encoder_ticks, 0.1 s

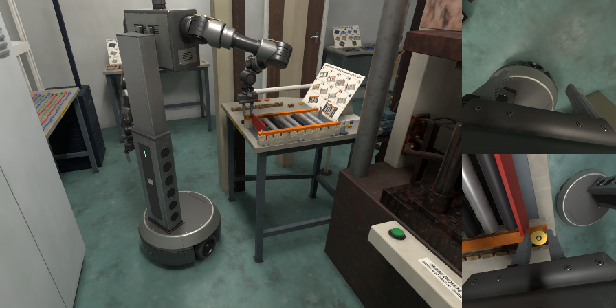R joints 61 60 -97 127 -72 -31 97, 309 -351 946, 0 0 -100, -84 55 0, 29. L joints 1 29 -122 45 15 -18 -146, -20 385 562, 0 0 -100, 98 17 0, 110. Torso joints 925. Base. Camera -963 -1285 1549, 67 56 -48, 63 -77 -2
2736,2725,943,3497,1231,1692,3150,29,2063,2379,656,2557,2215,1842,389,110,925,0,0,2048

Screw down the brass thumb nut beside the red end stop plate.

2734,2728,947,3497,1231,1691,2833,44,2063,2379,656,2557,2215,1842,389,110,925,0,0,2048
